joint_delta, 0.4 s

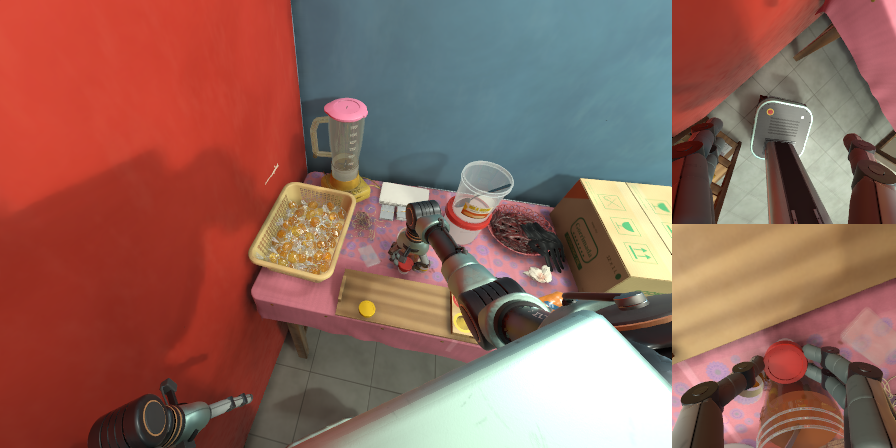R joints 20 19 55 19 -76 -49, 493 -414 45, 0 0 -100, 79 61 0, 40, tips 0 -29 145, 12 28 146, -12 29 147. L joints -29 -5 124 7 -92 98, 272 179 130, 6 -19 -98, 17 -97 19, 126, tips 0 75 145, 12 -74 147, -12 -74 147. Torso joints 858. Base. Camera 122 -29 863, 57 -23 -79, -37 -93 0

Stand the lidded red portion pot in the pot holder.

R464518614517425534485t500529488i500478493m500476493 L499500500500501500500 B500500500
